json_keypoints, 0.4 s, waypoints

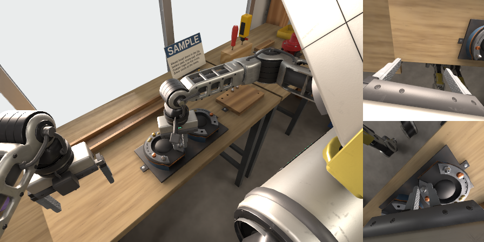R 406 58 71, 0 0 -100, 38 93 0, 22. L 361 343 167, 0 0 -100, -3 -100 0, 110. Base. Camera 62 246 582, 60 -35 -72, -56 -83 -6
{"right": {"points": [406.1, 57.7, 190.6, 397.8, 38.5, 70.6, 413.6, 77.2, 70.6]}, "left": {"points": [361.3, 343.4, 287.1, 358.7, 278.5, 167.1, 362.8, 408.4, 167.1]}, "base": [0.0, 0.0, 0.000]}

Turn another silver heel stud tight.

{"right": {"points": [406.1, 58.3, 190.7, 415.6, 39.6, 70.7, 396.1, 76.5, 70.7]}, "left": {"points": [361.4, 343.4, 287.3, 358.8, 278.4, 167.3, 362.9, 408.4, 167.3]}}
